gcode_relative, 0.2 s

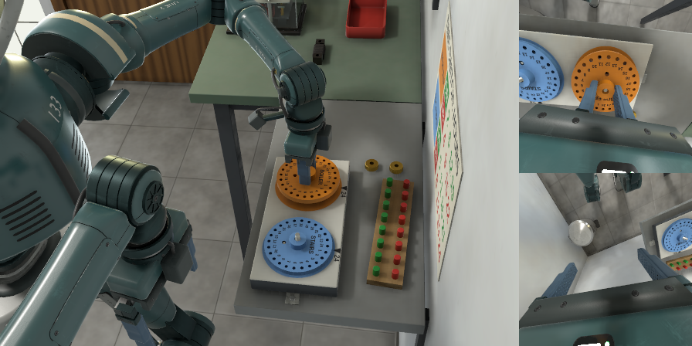R 344 -92 247, 0 0 -100, 0 100 0, 110. L 387 328 72, 0 1 -100, -6 100 1, 29. Base. Camera 653 -405 885, -31 62 -72, 93 36 -9

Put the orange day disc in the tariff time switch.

T2 G91 G1 X0.1 Y0.1 Z-4.8 A0.0 B0.0 C0.0 S18.4
